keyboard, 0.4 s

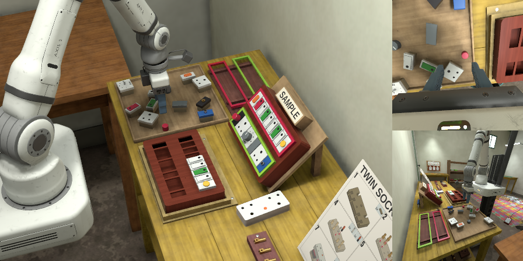R -165 1137 1447, 0 100 0, 24 0 -97, 54. Base. Camera 1225, -4 65 76, 100 6 0

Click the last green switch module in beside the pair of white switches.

> a27 f19 w56 e26 x5
